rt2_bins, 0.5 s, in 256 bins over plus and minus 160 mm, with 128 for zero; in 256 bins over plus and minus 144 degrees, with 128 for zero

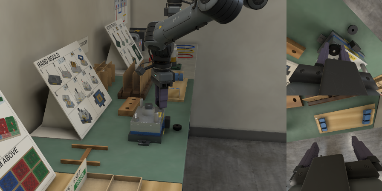R 250 -200 283, 0 0 -100, 0 -100 0, 94. L 264 197 90, 0 0 -100, -44 90 0, 30. Base. Camera 148 1473 536, 13 -94 -31, -99 -14 1

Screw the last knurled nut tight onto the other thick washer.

0 128 128 128 128 128 128 0 125 129 140 128 128 128 108 128 128 128
